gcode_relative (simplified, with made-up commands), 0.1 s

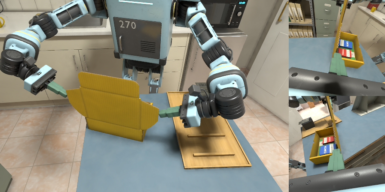R 597 -133 182, 0 87 -49, 100 0 0, 0. L 596 243 182, -1 -88 -47, -100 1 1, 0. Base. Camera 1023 279 612, -74 -18 -64, -26 97 3

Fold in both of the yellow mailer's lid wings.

T1 G91 G1 X-10.8 Y4.6 Z-0.4
T2 G91 G1 X-10.7 Y-4.6 Z0.8 A0.0 B0.0 C0.0 S0.3
